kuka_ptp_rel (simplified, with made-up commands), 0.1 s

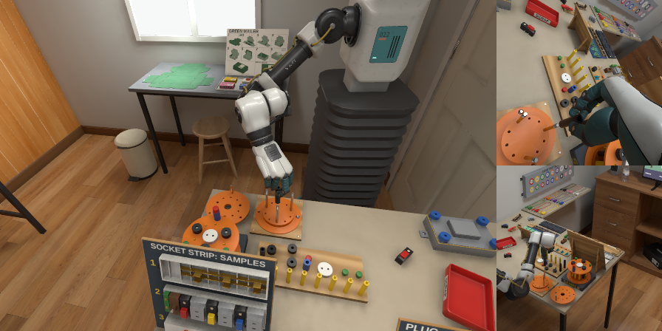R joints 14 47 112 64 -82 -16, 463 -351 181, 0 -1 -100, 81 59 -1, 7, tips 15 35 124, 24 56 126, 6 58 125, -10 42 56, -22 42 51. Torso joints 387. Base. Camera 954 -385 685, -76 -7 -65, -6 100 -4

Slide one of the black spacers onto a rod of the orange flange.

PTP_REL {A1 -0.22, A2 0.16, A3 0.02, A4 0.09, A5 0.25, A6 -0.03}
GRIP(0.0)
